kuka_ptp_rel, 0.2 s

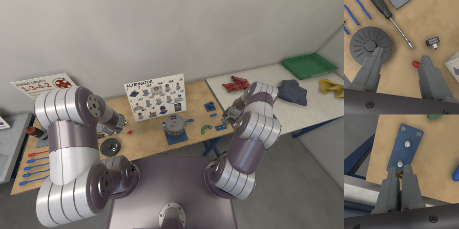R joints 28 52 31 72 0 24 17, 447 -390 67, 1 0 -100, 70 71 1, 9. L joints 13 -17 72 108 -107 25 -30, 333 343 222, 28 48 -83, 86 -51 -1, 52. Torso joints 841. Base. Head 0 58. Camera 12 -1 882, 53 0 -85, 0 -100 0

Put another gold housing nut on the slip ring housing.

R: PTP_REL {A1 -1.55, A2 -8.20, A3 0.38, A4 5.75, A5 -0.47, A6 2.14, A7 -9.34}
R: GRIP(0.0)
L: PTP_REL {A1 -0.04, A2 0.08, A3 -0.06, A4 -0.02, A5 0.07, A6 0.01, A7 -0.04}
